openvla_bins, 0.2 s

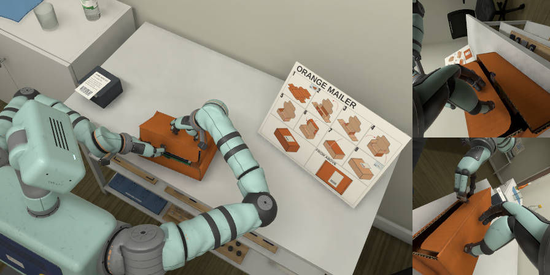R -66 -8 1306, 5 44 90, -91 -35 22, 54, tips 13 6 104, 17 72 105, 3 72 105. L -168 29 1327, 29 -17 94, -91 -34 22, 33, tips 12 -16 104, 18 -62 105, 3 -61 105. Base. Camera 1989, 0 -55 -84

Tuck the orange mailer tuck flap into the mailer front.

126 136 132 128 128 128 170 128 128 128 128 128 128 128 128 128 127 135 134 136 131 127 106 128 128 128 128 128 128 128 128 129 128 128 128
